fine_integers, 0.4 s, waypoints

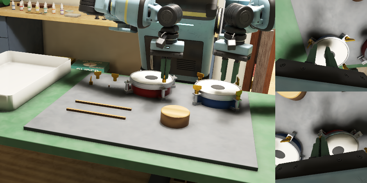R 470 29 109, -1 -1 -100, 12 -99 1, 3. L 469 245 127, -1 0 -100, -33 -94 0, 24. Base. Camera 1582 205 489, -90 -22 -37, -25 97 5
47037,2937,10859,31295,1903,-110,291,46948,24537,12673,30939,-5330,-119,2443,0,0,0

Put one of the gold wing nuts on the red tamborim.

46859,2932,9473,31280,1899,-51,0,46949,24556,12663,30936,-5326,-120,2443,12,5,1
